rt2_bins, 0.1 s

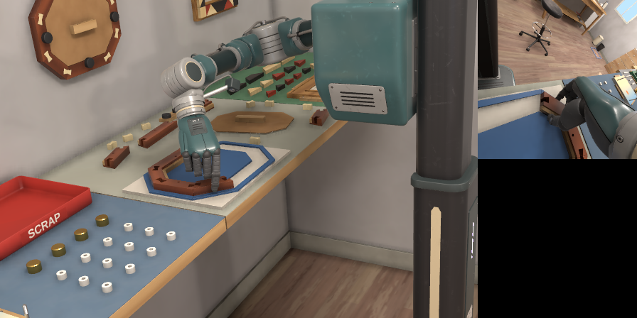R 340 146 31, 2 -4 -100, -72 69 -4, 19, tips 15 22 125, 15 68 125, 7 45 63, -10 42 56, -22 42 51. Base. Camera -379 1159 577, 50 -78 -38, -86 -50 -9

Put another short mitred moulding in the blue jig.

0 129 127 128 130 130 128 244 128 128 128 128 128 128 128 128 128 128 128 128 128 128 128 128 128 128
